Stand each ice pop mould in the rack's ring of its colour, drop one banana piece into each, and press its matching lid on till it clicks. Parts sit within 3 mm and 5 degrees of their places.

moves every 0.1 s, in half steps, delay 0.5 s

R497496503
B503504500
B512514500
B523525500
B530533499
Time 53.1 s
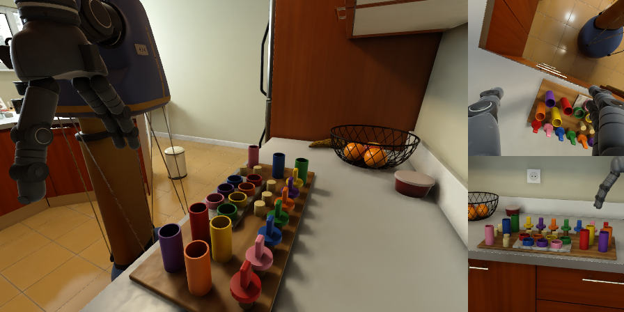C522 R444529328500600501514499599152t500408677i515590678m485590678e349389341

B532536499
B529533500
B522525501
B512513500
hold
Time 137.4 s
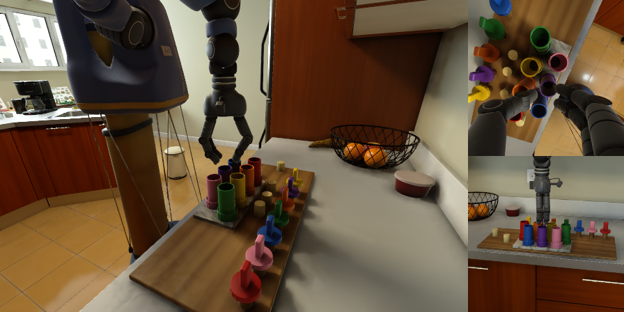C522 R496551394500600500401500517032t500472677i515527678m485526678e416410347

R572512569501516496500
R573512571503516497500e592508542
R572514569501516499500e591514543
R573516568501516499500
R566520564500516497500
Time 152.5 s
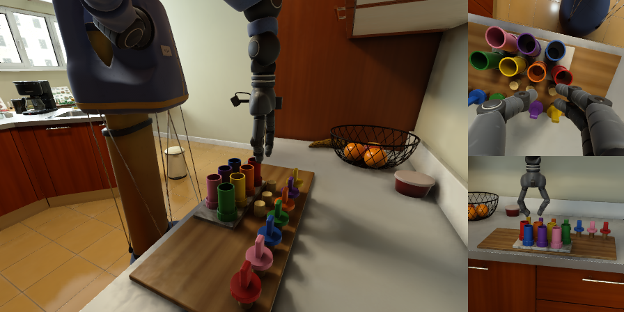C522 R522556396500600500531500595032t500472676i515527678m485526678e441413352

R497516503
hold
hold
hold
R497508503
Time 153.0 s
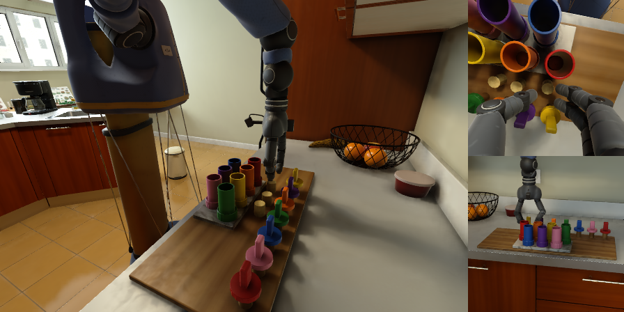C522 R527570397500600500533500594032t500472676i515527678m485526678e453415356

R497520503
R497526503e516512504
R497524503e520506508
R499516504e519498509
R497508503e517496511
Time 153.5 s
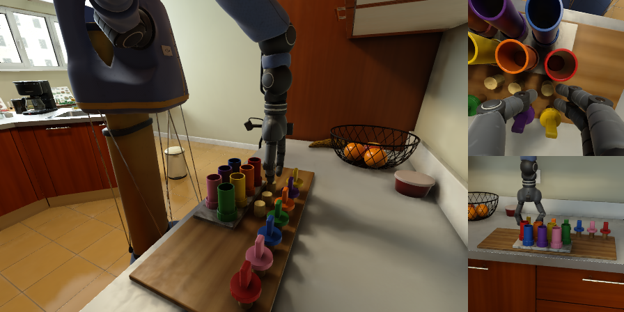C522 R527572397500600500533500594032t500472676i515527678m485526678e454416356

Re510498507
hold
hold
R499498501
Rt500504500i500497500m500496500
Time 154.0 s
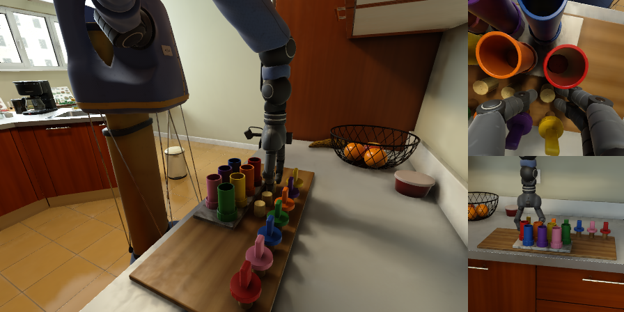C522 R527578398500600500533500594032t500472676i515527678m485526678e459416359

R500500503i500496500m500495500
R499502504t500504500i500496500m500495500
Rt500504500i500496500m500495500
Rt500504500i500496500m500495500
Rt500499500i500499500m500495500
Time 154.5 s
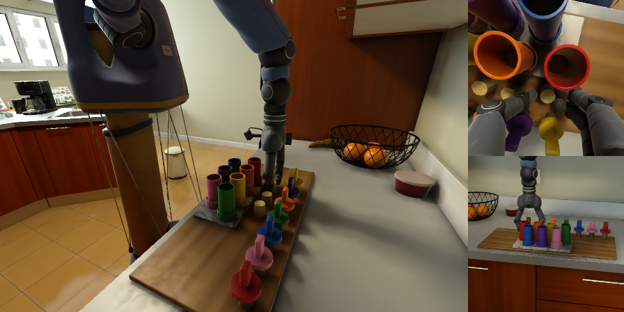C522 R527578397500600500533500594030t500473676i515526678m485525678e459415359

Rt500501500m500499500
Rt500504499i500498499m500498499
R499494501t500506498i500497499
R499474501t500504499
R497450503
